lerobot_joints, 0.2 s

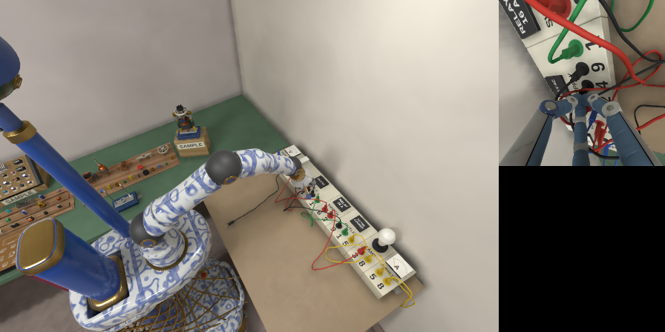R joints 15 51 18 86 -15 20 -127, 698 1 105, 43 11 -90, -64 74 -22, 0, tips 0 -7 148, 5 4 148, -7 2 148. Torso joints 586. Base. Camera 235 -506 1052, 24 60 -76, 88 -47 -10
{"j1.pos": 14.7, "j2.pos": 50.9, "j3.pos": 17.9, "j4.pos": 86.4, "j5.pos": -15.3, "j6.pos": 19.7, "j7.pos": -126.6, "grip.pos": 0, "thumb_x.pos": 0.0, "thumb_y.pos": -7.0, "thumb_z.pos": 147.6, "index_x.pos": 4.7, "index_y.pos": 3.5, "index_z.pos": 148.4, "middle_x.pos": -7.5, "middle_y.pos": 1.6, "middle_z.pos": 147.8, "t1.pos": 585.6, "forward.pos": 0.0, "left.pos": 0.0, "turn_left.pos": 0.0}

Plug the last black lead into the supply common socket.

{"j1.pos": 14.8, "j2.pos": 50.8, "j3.pos": 18.2, "j4.pos": 86.0, "j5.pos": -15.2, "j6.pos": 20.6, "j7.pos": -126.7, "grip.pos": 6, "thumb_x.pos": 0.0, "thumb_y.pos": -14.5, "thumb_z.pos": 146.5, "index_x.pos": 11.8, "index_y.pos": 7.1, "index_z.pos": 146.3, "middle_x.pos": -12.5, "middle_y.pos": 7.1, "middle_z.pos": 146.2, "t1.pos": 585.6, "forward.pos": 0.0, "left.pos": 0.0, "turn_left.pos": 0.0}
